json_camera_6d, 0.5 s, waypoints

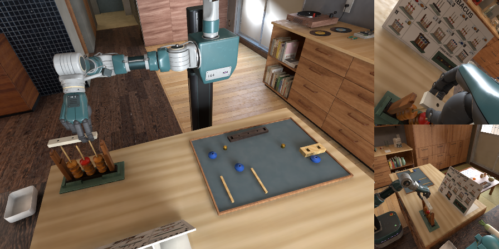R -317 32 676, -1 79 62, 23 60 -76, 19, tips 15 30 124, 24 63 125, 6 64 125, -10 43 56, -22 42 51. Base. Camera 1444, -6 -77 -64
{"arm": {"position": [-0.317, 0.032, 0.676], "rotation": [0.974, -0.133, 0.185, 0.228, 0.603, -0.765], "gripper": 0.019, "thumb": [0.015, 0.030, 0.124], "index": [0.024, 0.063, 0.125], "middle": [0.006, 0.064, 0.125], "ring": [-0.010, 0.043, 0.056], "little": [-0.022, 0.042, 0.051]}, "base": [0.000, 0.000, 0.000]}

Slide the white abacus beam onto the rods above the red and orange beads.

{"arm": {"position": [-0.316, 0.050, 0.690], "rotation": [0.974, -0.125, 0.190, 0.227, 0.603, -0.765], "gripper": 0.004, "thumb": [0.017, 0.046, 0.120], "index": [0.023, 0.056, 0.123], "middle": [0.006, 0.055, 0.122], "ring": [-0.010, 0.043, 0.056], "little": [-0.021, 0.041, 0.051]}, "base": [0.000, 0.000, 0.000]}
